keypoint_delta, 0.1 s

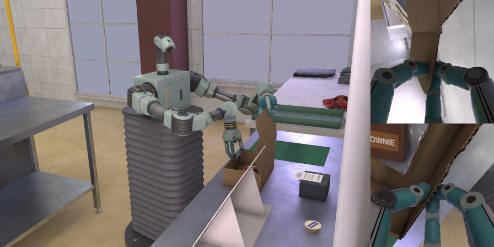R 218 774 1775, 12 99 -6, -89 13 43, 0, tips 0 -10 146, 5 3 146, -5 3 146. L 379 547 1755, -10 23 -97, 94 35 -1, 0, tips 0 7 146, 7 -9 146, -6 -2 146. Base. Camera 846, -1 32 95, 100 3 0

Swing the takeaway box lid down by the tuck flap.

R500499500529496486471505514t500525483i470482471m530482472 L494508502510501499490505502t500485491i483517487m521509485 B500500500
